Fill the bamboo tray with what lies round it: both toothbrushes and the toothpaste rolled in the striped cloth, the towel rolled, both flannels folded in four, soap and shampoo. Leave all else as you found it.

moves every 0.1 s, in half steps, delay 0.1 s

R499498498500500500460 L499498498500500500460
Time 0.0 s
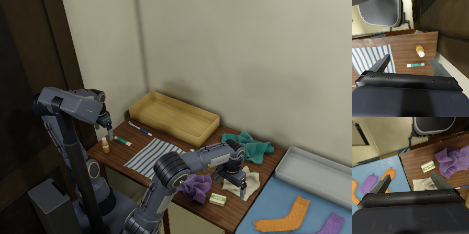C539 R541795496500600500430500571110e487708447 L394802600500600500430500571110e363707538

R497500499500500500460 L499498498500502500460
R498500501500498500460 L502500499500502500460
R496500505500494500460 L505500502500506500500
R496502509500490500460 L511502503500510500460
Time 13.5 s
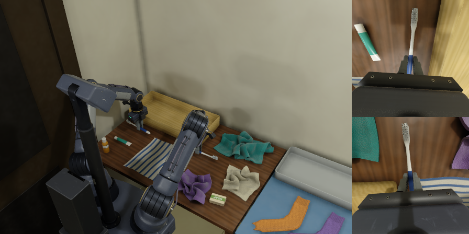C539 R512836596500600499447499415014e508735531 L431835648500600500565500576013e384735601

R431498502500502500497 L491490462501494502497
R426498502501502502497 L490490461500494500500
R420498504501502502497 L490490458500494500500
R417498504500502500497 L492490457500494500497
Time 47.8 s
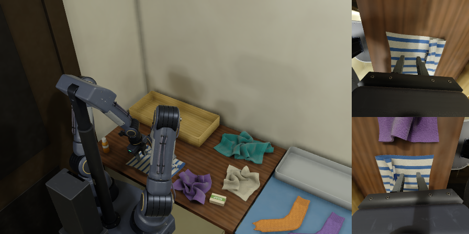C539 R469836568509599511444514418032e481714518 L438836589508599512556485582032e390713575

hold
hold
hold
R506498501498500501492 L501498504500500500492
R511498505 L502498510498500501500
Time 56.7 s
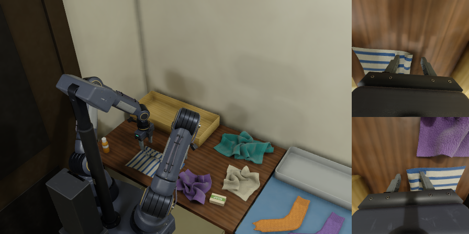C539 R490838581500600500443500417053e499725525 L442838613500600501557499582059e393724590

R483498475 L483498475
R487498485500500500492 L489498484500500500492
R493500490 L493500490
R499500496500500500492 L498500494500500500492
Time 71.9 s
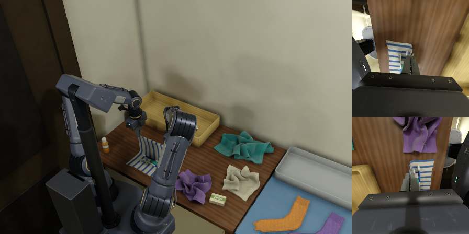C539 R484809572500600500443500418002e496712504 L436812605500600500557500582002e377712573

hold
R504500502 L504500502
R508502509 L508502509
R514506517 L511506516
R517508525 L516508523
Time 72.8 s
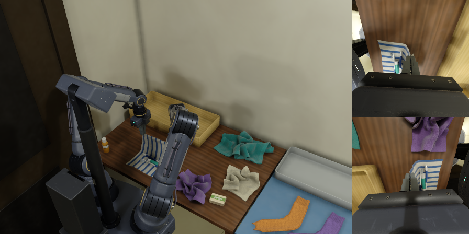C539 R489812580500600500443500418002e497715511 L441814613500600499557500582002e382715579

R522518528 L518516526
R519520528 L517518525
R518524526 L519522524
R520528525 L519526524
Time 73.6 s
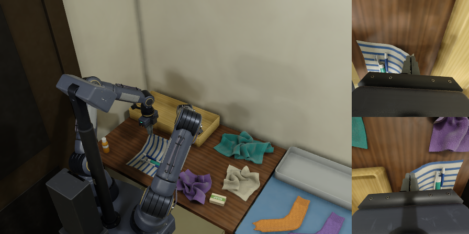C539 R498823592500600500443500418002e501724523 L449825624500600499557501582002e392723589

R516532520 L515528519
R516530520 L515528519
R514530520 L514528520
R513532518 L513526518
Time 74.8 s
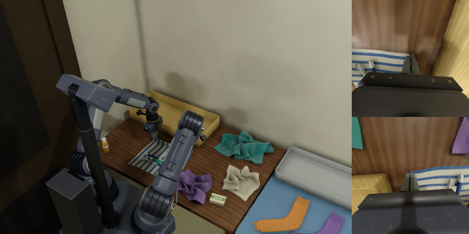C539 R502840598500600500443500418002e503735534 L453840629500600500557500582002e400733598

R493506490 L493506490
R496504491 L495504493
R498502494
hold
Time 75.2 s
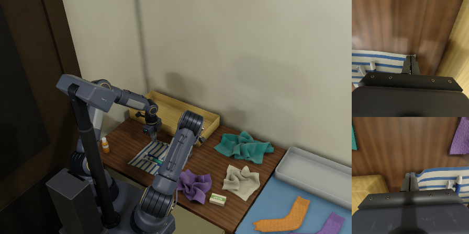C539 R501841596500600500443500418002e503735534 L452841628500600500557500582002e400732597

hold
hold
R499498498500500500520 L498498497500502500520
R498498501
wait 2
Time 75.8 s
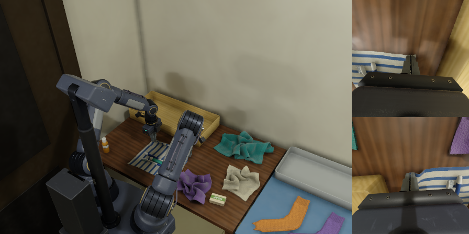C539 R501841597500600500443500418002e503735534 L452841628500600500557500582002e399732597

hold
hold
hold
hold
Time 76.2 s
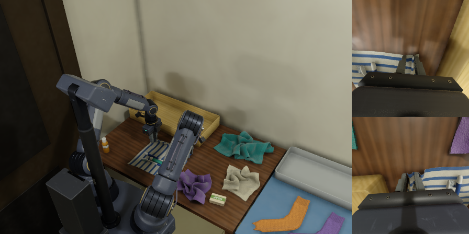C539 R501841597500600500443500418022e503735534 L452841628500600500557500582022e399732597

hold
R499494498 L501494497
R498488497 L501488497
R498480497 L501480497
R498476497 L499474496
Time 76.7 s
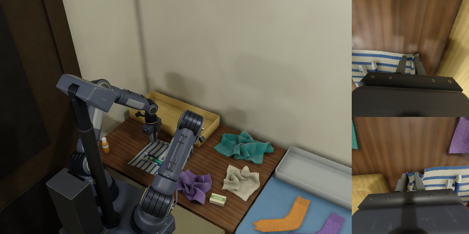C539 R500840596500600500443500418022e503734533 L452840627500600499557500582022e399732597

R498474497 L499474496
R497476495 L499476496
R494482492 L499482491
R489486488 L496484488
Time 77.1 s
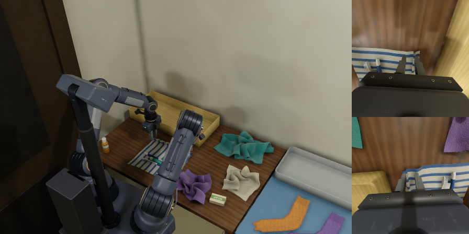C539 R500835596500600500443500418022e503732531 L452835627500600500557500582022e398730595

R483486483 L491486477
R477486477 L488486472
R471488469 L485488464
R466488465 L482490459
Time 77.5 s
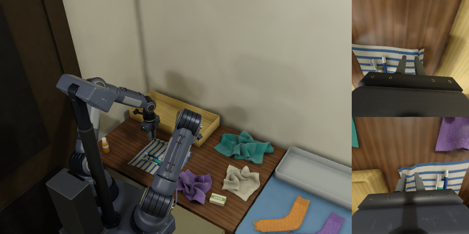C539 R496833592500600500443500418022e501729529 L450833622500600500557500582022e396727593

R463490460 L479488452
R460490460 L477490450
R459492458 L477492450
R459492458 L477492450
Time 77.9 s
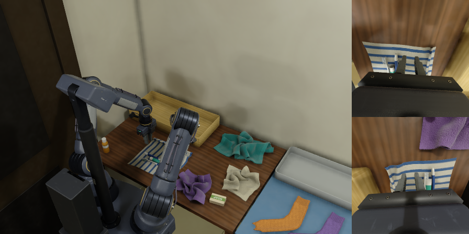C539 R488831584500600500443500418022e498724524 L446831613500600500557500582022e392722588

R459492458 L476492448
R460494460 L477494450
R464496462 L480496453
R466498465500500500496 L483496458500500500496
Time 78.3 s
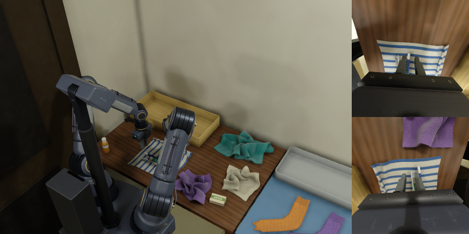C539 R480830576500600500443500418022e495719520 L441830603500600500557500582022e388717583

R467500467 L483500461
R467504467 L482504459
R470510467 L482510459
R470514467 L483514458501498502500
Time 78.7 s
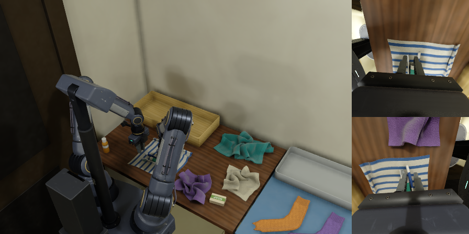C539 R473830570500600500443500418018e492716517 L438830595500600500557500582018e386715579

R470518467 L483518461
R471520469 L484520463
R473520472498500501500 L484520467
R476516475 L486518469
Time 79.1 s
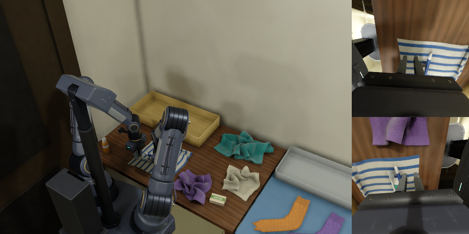C539 R467834563500600500443500418018e489715517 L434834587499600500556500583018e387714577

R483512483 L490512478
R489508488 L494508485
R495504493 L497502492
hold
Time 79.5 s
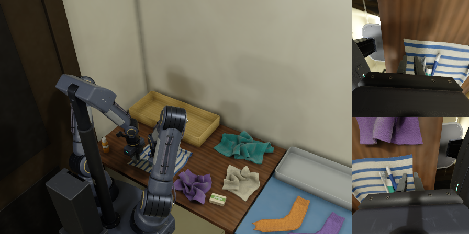C539 R464837560500600500443500418018e487716519 L432837583499600500557500582018e388714577

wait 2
R502502496 L497502499
R505506497 L493506500
R510510493 L488512501
R512514492 L487514502
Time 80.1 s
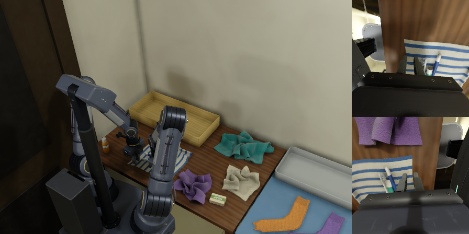C539 R465837560500600500443500418018e487716519 L432837583499600500557500582018e388714577

R513516491 L486516505
R513516491502500499500 L486516505499500498500
R511512495 L487512502
R508508494 L491508501
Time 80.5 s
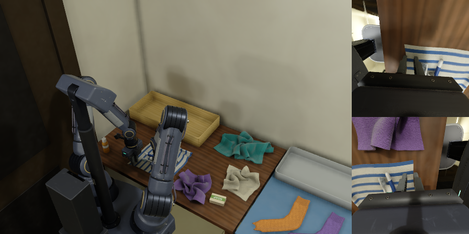C539 R467841559500600500443500418018e488717520 L429841584500600500557500583018e389715579

hold
L499500498
hold
hold
R499500498
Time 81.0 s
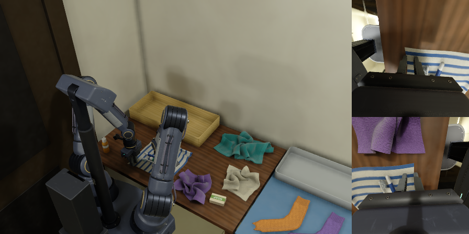C539 R469842558500600500443500418018e488717521 L428842584500600500557500582018e389716580

L501500497
R499502498 L501502497
R501504497 L499504498
R501504497 L499504498
R499504498 L499504498500500500497
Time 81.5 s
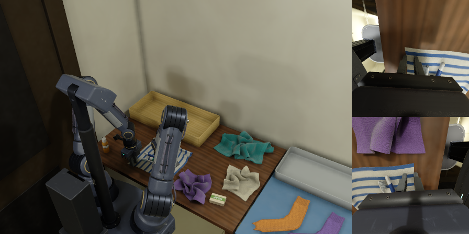C539 R468842558500600500443500418018e488717521 L428842584500600500557500582018e389716580

R500504500500500500497
hold
R499504498500500500493 L499502498500500500496
hold
R499502498
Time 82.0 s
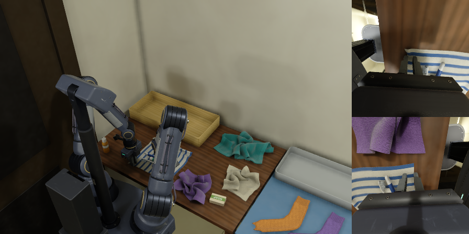C539 R468843558500600500443500418017e488717521 L428842584500600500557500582012e389716580

R502502499
R502502499500500500496 L500502500500500500496
hold
R499502498500500500497 L499502498500500500497
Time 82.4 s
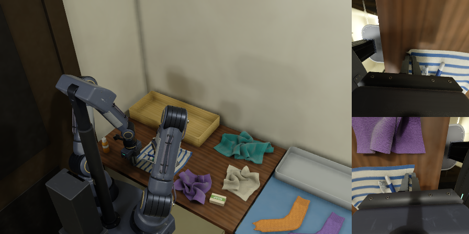C539 R469842558500600500443500418006e488717521 L428842584500600500557500582007e389716580

hold
L499502498502500499497
R501504497
R501502497500500500497
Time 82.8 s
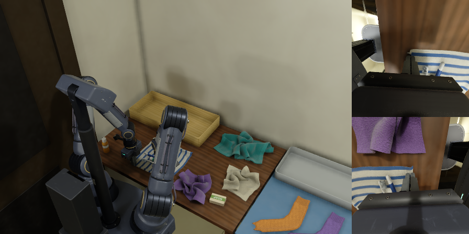C539 R468842558500600500443500418002e488718521 L428842584500600500557500582001e389716580

hold
hold
R501504497
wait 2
R501500497 L500500500498500501500
R502494499497500499500 L499496503497500502500
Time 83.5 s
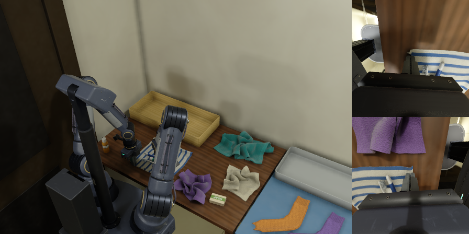C539 R469842558500600500443500418002e488718521 L428842584501600500557500582001e389716580

R504486502496500501500 L501488504498500504500
R505476507495500503500 L503482505496500505500
R507472507493500505500 L505478507495500506500
R507472507493500505500 L506478508492500506500
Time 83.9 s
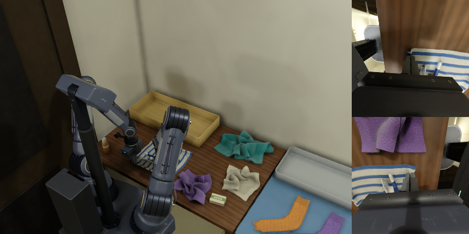C539 R469839559498600497443497418002e490717520 L429840585498600497557503582001e388716580

R508476509492500506500 L506480508492500506500
R508480509492500506500 L506482508492500506500
R510484510490500507500 L505486511491500508500
R512486514490500507500 L507488514490500510500
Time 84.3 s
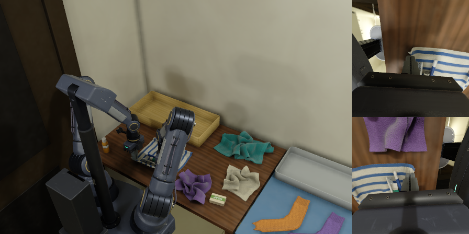C539 R471835562494599491444490418002e494718518 L430836588494599491556511582001e386716581

R513488515488500508500 L510490515487500509500
R514488517486500507500 L511490516487500509500
R516488520484500509500 L511492516485500510500
R516492520484500511500 L513494518486500512500
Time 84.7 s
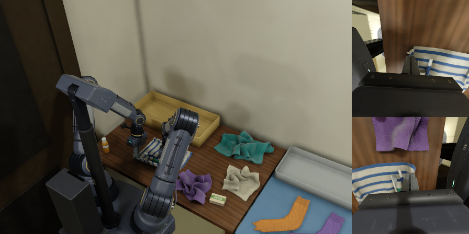C539 R473832565488598482444479420002e498721520 L432834591487598482555522580001e388719585

R515494519485500510500 L511496516486500512500
R514496517485500510500 L511496516485500510500
R514500517485500510500 L509498516485500510500
R513506515485500510500 L507502514485500510500
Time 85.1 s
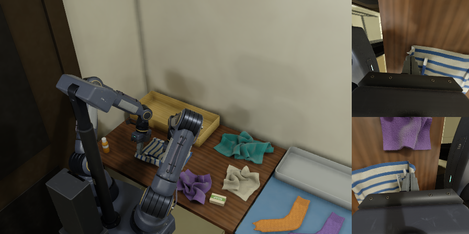C539 R477831570481594472447466423002e502726526 L435833595480594471553535577001e393724590

R514510517485500510500 L510506515485500510500
R514514517485500510500 L511510516486500512500
R513516515484500509500 L510510515486500512500
R513518515486500507500 L509512513488500511500
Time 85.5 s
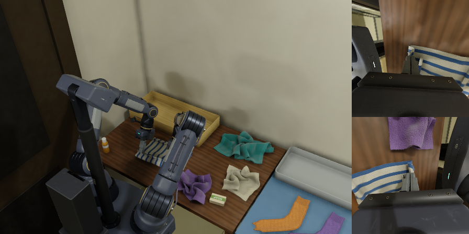C539 R479833574474589462450454427002e505734532 L438835598473588461550547573001e398730596

R512516514488500508500 L506510513488500508500
R510514510488500508500 L504510509488500508500
R507512507492500506500 L505506507492500506500
R505508504495500503500 L502504503495500503500
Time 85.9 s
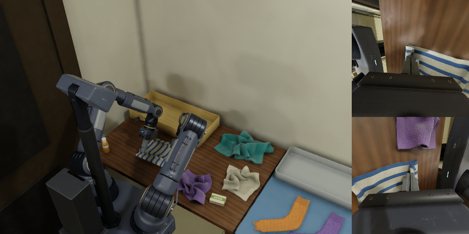C539 R481837577468583454453444432002e506743538 L439837601468583453547556568001e403738600

L501502502
hold
R501500497
hold
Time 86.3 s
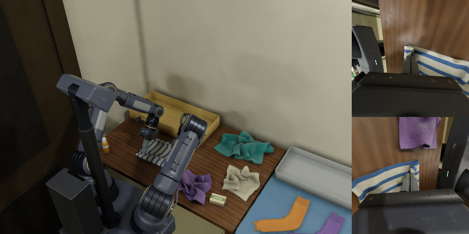C539 R482837577467582453453443433002e507746540 L440837601468582452546558567001e405740602

hold
R501498497502500496513 L497496499506502498513
R501498497505498494500 L497496499508502497500
L497496499508502497500
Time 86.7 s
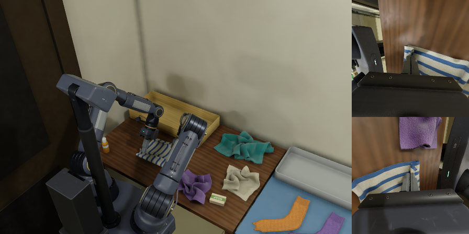C539 R482838578468583454453444432002e507745540 L440837601468583454547556568001e404739601

R502498499503500498500
R502500499503500498500 L502498499503500498500
R502500499507500495500 L503500501507500495500
R504502499512500492500 L505500504512500492500
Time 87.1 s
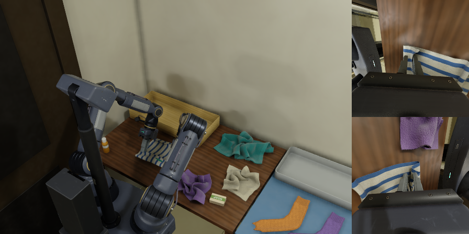C539 R482838578470585456452447430015e506744539 L440837602469585457548553570014e403737600

R508504502515500490500 L505500507515500490500
R510504500516500489500 L507502510516500489500
R511506502518500487500 L508502512518500487500
R511504505520500486500 L508502512518502487500
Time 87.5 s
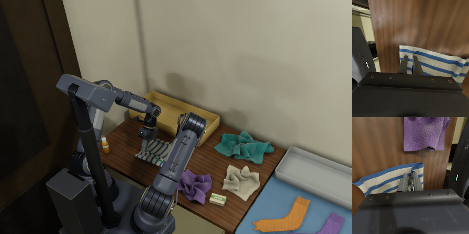C539 R484839578477591465448458425015e506740536 L441838604476591466551542575014e401734598

R509504506518500487500 L508502512518500487500
R507504507516500489500 L508504509516500489500
R507504510516500489500 L507504510516500489500
R507504510515500490500 L507504510515500490500
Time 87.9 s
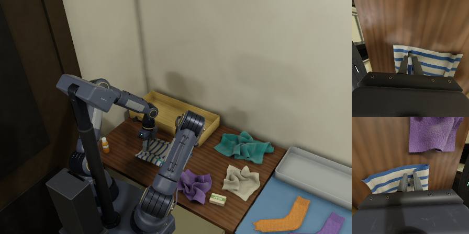C539 R486840580485596477445472421015e504735533 L443839606484596478555528579014e399730596

R507502510513500491500 L508506512515500490500
R508502512513500491500 L510504510513500491500
R510500515513500491508 L510502515512500492508
R511498516512500492500 L511498516510500493500
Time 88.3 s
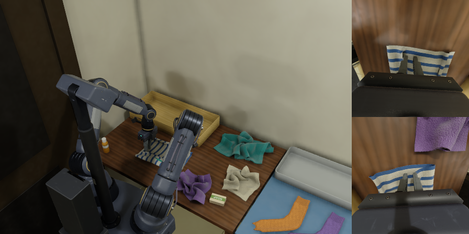C539 R488841582492599486444484419015e502732531 L444840609490599487556516581014e398728594

R513494518510500493500 L515496519510500493500
R512492521508500494500 L519492521510500493500
R513488525508500494500 L522488524510500493500
R514486527508500494500 L522486524508500494500
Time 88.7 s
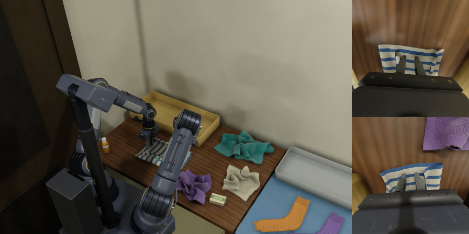C539 R490840587496600493443492418023e501731531 L448839613495600494557508582022e398727593

R514484527508500494500 L522486524508500494500
R512484524507500495500 L518488522507500495500
R509484520505500497500 L516488520505500497500
R506488515503500498500 L512490514503500498500
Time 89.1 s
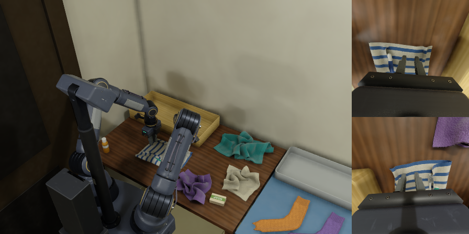C539 R493837593500600498443498418023e500731531 L452836619499600499557502582022e399727593

R504494509503500498500 L510494508
R502496503 L505496504502500499500
R500498500
hold
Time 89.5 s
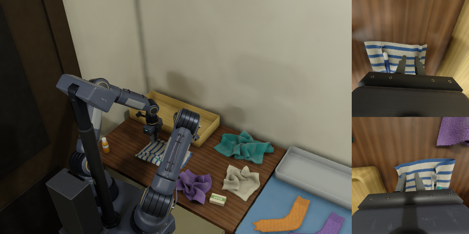C539 R494836595501600500443500418023e500730532 L454835621499600500557500582022e399728593

hold
R501500502500500500497 L501500502500500500495
R502500506 L505500504
R504502512501498502500 L508502509
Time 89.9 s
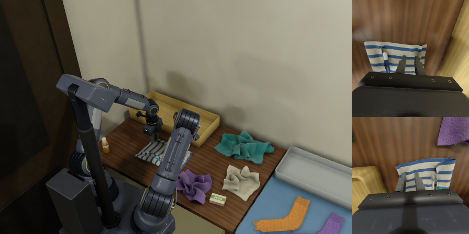C539 R494836595501600499443500418023e500731532 L454836621500600500557500582022e399728593

R504504517 L511504512
R505504518 L513506515
R505504521 L515506514
R503504518 L511506512
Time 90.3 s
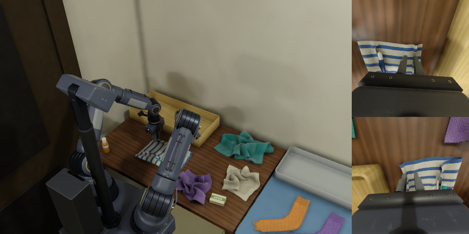C539 R495837599500600500444500417020e500733534 L456837624499600500557500582017e401730595

R502506513 L508506509
R500504507 L502510503
R501504504 L500512500
R499504503 L500514500
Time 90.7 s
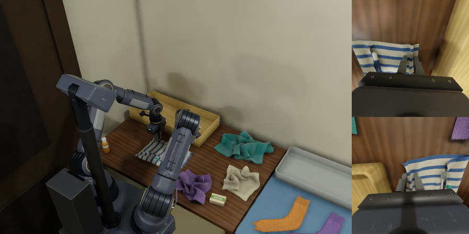C539 R495838602500600500444500417020e500736536 L458839626499600500557500582017e403732596

R499504503 L502514499
R498502501 L501512497
R500502500 L499508498
R499500498
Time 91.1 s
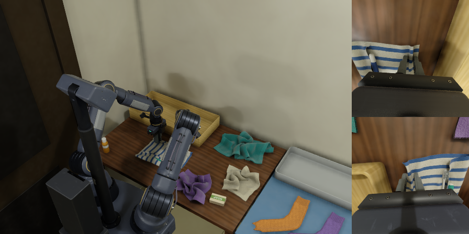C539 R495839603500600500444500417020e500736537 L458842626499600500557500582017e404734597

hold
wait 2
L501500497
L501502497
hold
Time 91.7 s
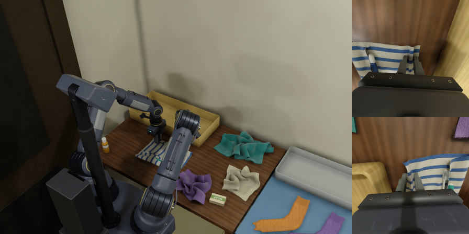C539 R495839603500600500444500417020e500737537 L458842626500600500557500582017e404734597

L499504498
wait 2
L500502500500500500506
L501502502
L502502503500500500511
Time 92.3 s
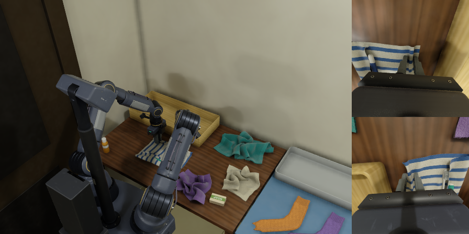C539 R495839603500600500444500417020e500737537 L458842626500600500557500582017e404734597

L502502503
L502502503500500500506
L502502503
L502504503500500500506
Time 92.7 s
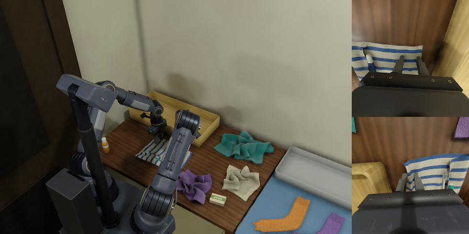C539 R495839603500600500444500417020e500737537 L459842627500600500557500582033e405735598

L505504504
L504502502
hold
L499502498
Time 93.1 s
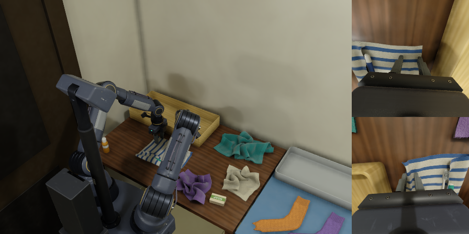C539 R495839603500600500444500417020e500737537 L460842628500600500557500582039e405735598

hold
hold
L499498498
L499494498
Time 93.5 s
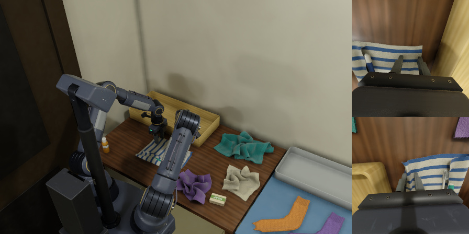C539 R495839603500600500444500417020e500737537 L460842628500600500557500582039e405735598

L500492500
L500490500500500500490
L501492502500500500478
L505496504
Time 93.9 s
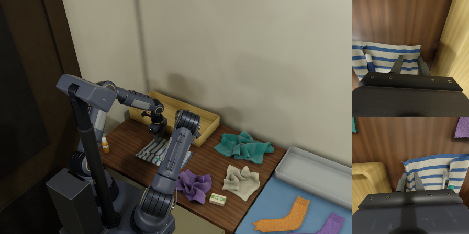C539 R495839603500600500444500417020e500737537 L460841628500600500557500582039e405735598

L507498507
L508498509
L506498508
L505498507
